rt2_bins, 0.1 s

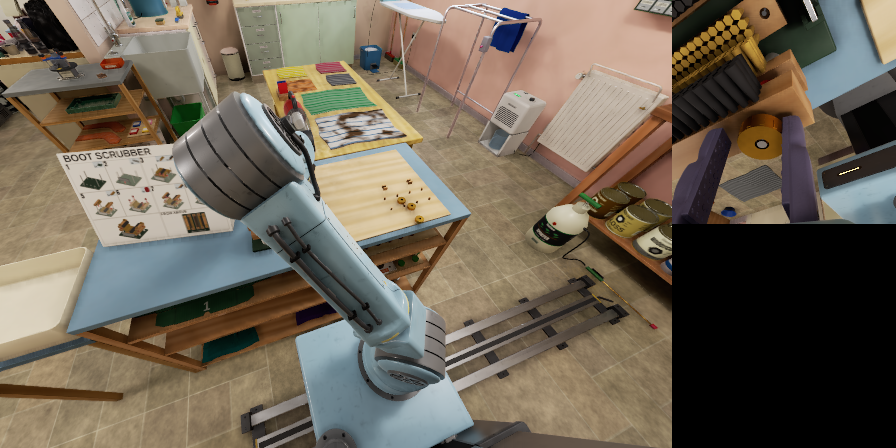R 489 103 146, 0 0 -100, -36 -93 0, 39. Base. Head -19 52. Camera 11 160 665, 59 -20 -78, -32 -95 0

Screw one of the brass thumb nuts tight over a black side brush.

0 130 126 128 128 128 158 116 128 128 128 128 128
